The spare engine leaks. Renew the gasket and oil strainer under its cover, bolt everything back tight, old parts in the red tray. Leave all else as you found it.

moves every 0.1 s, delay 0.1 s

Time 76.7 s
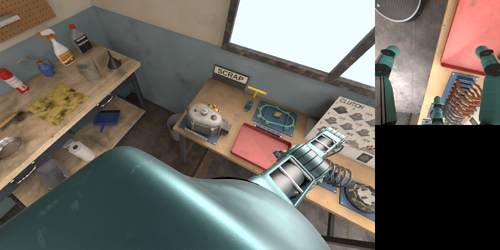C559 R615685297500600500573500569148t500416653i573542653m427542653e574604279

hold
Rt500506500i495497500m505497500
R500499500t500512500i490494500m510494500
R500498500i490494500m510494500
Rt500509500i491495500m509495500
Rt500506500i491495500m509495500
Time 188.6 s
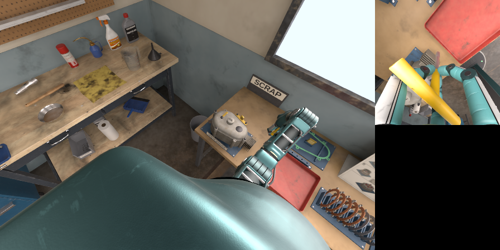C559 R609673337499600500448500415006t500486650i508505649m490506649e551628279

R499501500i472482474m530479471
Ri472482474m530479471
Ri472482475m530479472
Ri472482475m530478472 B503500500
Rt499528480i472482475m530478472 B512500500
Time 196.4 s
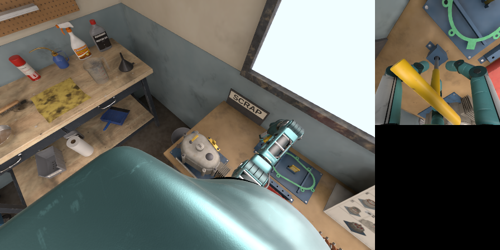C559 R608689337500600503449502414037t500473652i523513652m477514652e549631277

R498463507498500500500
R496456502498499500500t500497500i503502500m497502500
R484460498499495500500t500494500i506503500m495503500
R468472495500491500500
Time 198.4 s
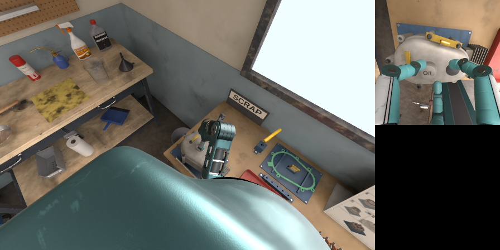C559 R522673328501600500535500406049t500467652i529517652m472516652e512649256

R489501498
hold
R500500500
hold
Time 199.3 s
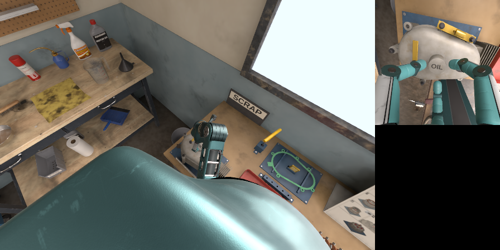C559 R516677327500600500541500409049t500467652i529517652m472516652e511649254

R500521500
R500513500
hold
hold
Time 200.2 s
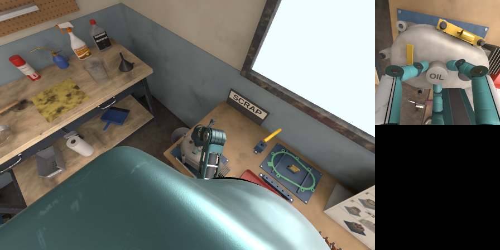C559 R516684327499600500541501409041t500472652i525514652m475515653e510650251

Rt500531483i463479474m538478473
Rt500532482i464479474m539478471
Ri465480474
Rt500530483
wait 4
R501498501
hold
hold
R500492500
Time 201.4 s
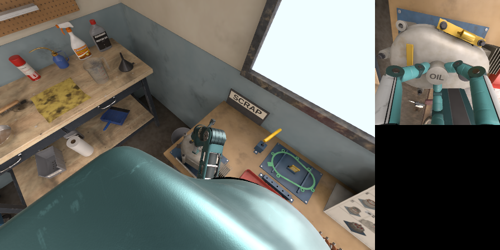C559 R516684327499600500541500409031t500476650i520511650m478512651e510650251

R500486500
R500478500
R502472502
R512472510
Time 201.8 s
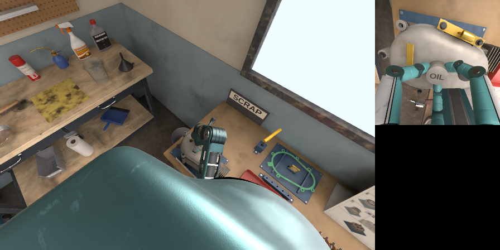C559 R516680327499600500541501409032t500475650i520512650m478513651e510650252

R524477520500502500500
R534486530
R540494535500502499500
R542498536500502499500
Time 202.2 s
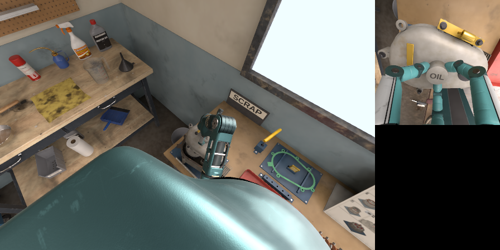C559 R525671335499600500539501408033t500475651i521512651m478513651e515647264

R542498535500503499500
R541497535
R541497535501502500500
R541498536501503500500
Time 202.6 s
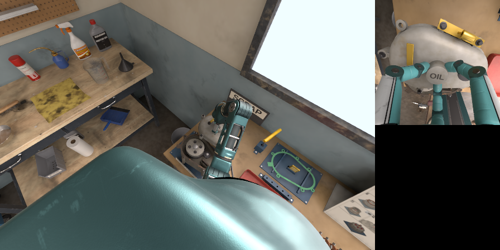C559 R542671349499600499536500407033t500475651i521512651m478513651e524640278

R540502535501503499500
R533516529
R523531520501501499500
R511541509
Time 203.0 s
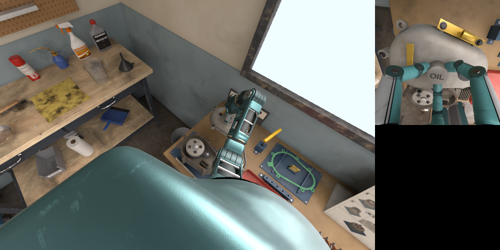C559 R558674363499600500533500406033t500475651i521512651m478513651e534630289

R503542503
R499541499
R499538499
R499530499
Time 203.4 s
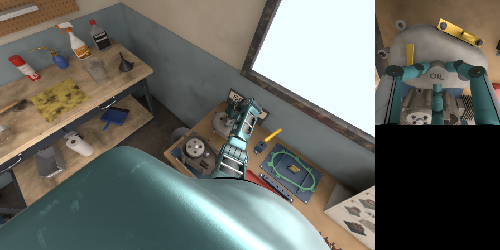C559 R562692366499600500533500406033t500475651i521512651m478513651e536628292

R499521500
R499514500
R499511499t500529484i465480473m537477471
R500506499m537477471
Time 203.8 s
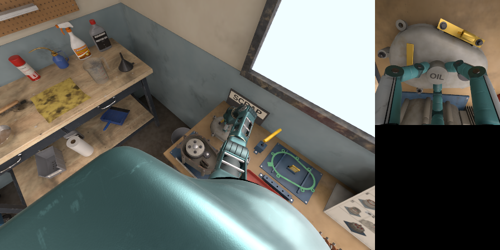C559 R562703366500600500533500406033t500475651i521512651m478513651e537626293

R500500500m537477471
Rm537477471
Rm537477471
Rm537477471
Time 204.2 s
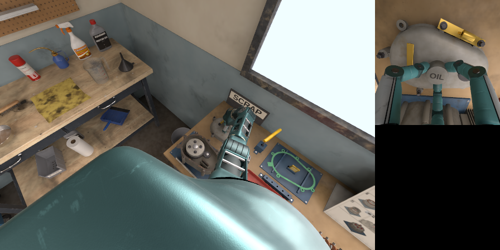C559 R562705366500600500533500406033t500475651i521512651m478513651e537625294

Rm537477471
Rm537477471
R499499499m537477471
Rm537477471
Rm537477471
Rm537477471
Rm537477472
R500500499t500516494i480489489m521487489
Rt500499500i499500500m501500500
Ri501500500m499500500
Rt500499500i501501500
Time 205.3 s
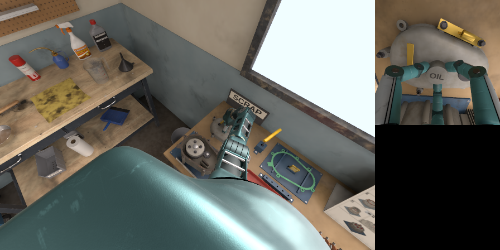C559 R562705366500600500533500406035t500474651i521512651m477513652e537625295

Rt500499500i501501500m499501500
Rt500498500i501501500m498501500
Rt500497500i502501500m497502500
Rt500497499m498501500
Rt500499500i503502500m498501500
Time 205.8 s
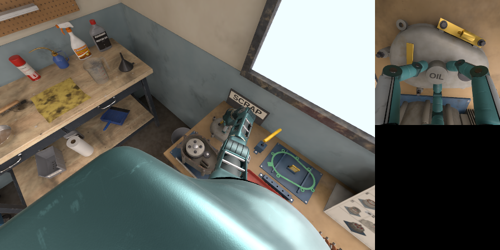C559 R562706366500600500533500406041t500470651i524514651m474515652e537626294

Rt500499500i504502500m498501500
R500494501t500498501i504502501
R500483501m498501500
R497473496t500498501i502501501
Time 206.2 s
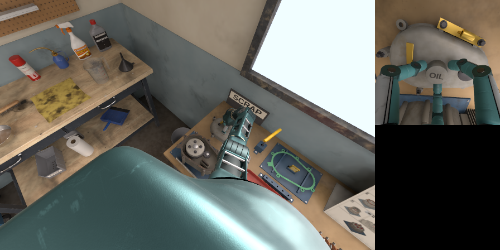C559 R562705366500600500533500406047t500468651i527516651m472516652e537626294

R491466488500501500500
R485465478t500503500i497498500m503498500
R477470467500502500500t500509500i492495500m508495500
R471478459499503501500t500511500i490494500m510494500
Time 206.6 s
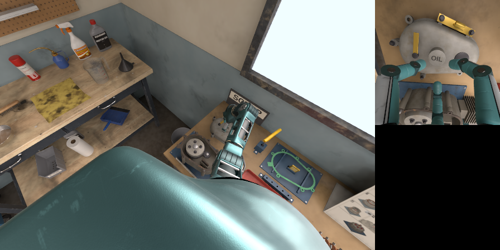C559 R558692361500600501532501405050t500467652i529517652m471517652e532634286

R469483455499503501500t500510500i491495500m509495500
R469487454499502500500t500506498i491495497m508495497
R468492453499502500500t500501500i499500500m501500500
R468496452499502501500t500503499i496498498m503498498
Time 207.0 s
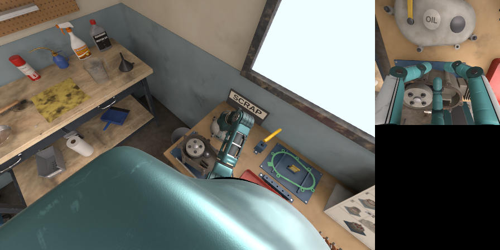C559 R546684344500600501528501404026t500479652i518511652m481511652e522644270

R468500452499502501500t500514495i484491492m516491492
R469502454t500501501i500500501m500500501
R471503457499501500500t500507497i491495496m509495496
R476502462t500492503i509505505m492505505
